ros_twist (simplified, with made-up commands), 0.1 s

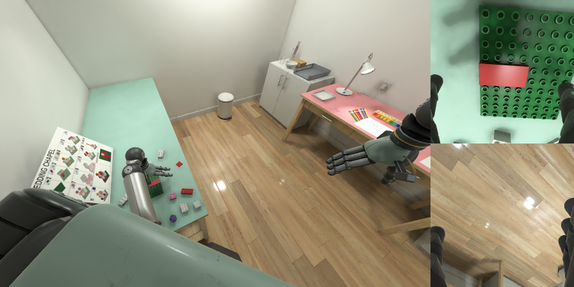R 491 -317 399, 0 0 -100, 0 100 0, 126, tips 0 -75 145, 23 74 147, 0 74 147, -23 74 147. L 362 491 46, 0 -1 -100, -72 69 0, 126, tips 0 73 146, 23 -103 129, 0 -74 147, -23 -101 131. Base. Head 20 49. Camera 127 26 799, 62 22 -75, 34 -94 0

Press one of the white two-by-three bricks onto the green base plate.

right_twist: {linear: {x: 0.000, y: 0.000, z: 0.000}, angular: {x: 0.00, y: 0.00, z: 0.00}}
right_gripper: {position: 0.126}
right_thumb: {thumb_x: 0.000, thumb_y: 0.000, thumb_z: 0.000}
right_index: {index_x: 0.000, index_y: 0.000, index_z: 0.000}
right_middle: {middle_x: 0.000, middle_y: 0.000, middle_z: 0.000}
right_ring: {ring_x: 0.000, ring_y: 0.000, ring_z: 0.000}
left_twist: {linear: {x: 0.049, y: -0.022, z: 0.018}, angular: {x: 0.00, y: 0.00, z: 0.35}}
left_gripper: {position: 0.123}
left_thumb: {thumb_x: 0.000, thumb_y: -0.037, thumb_z: -0.002}
left_index: {index_x: 0.000, index_y: 0.000, index_z: 0.000}
left_middle: {middle_x: 0.000, middle_y: 0.034, middle_z: 0.003}
left_ring: {ring_x: 0.000, ring_y: 0.000, ring_z: 0.000}
cmd_vel: {linear: {x: 0.000, y: 0.000}, angular: {z: 0.00}}
head: {pan: 0.00, tilt: 0.00}
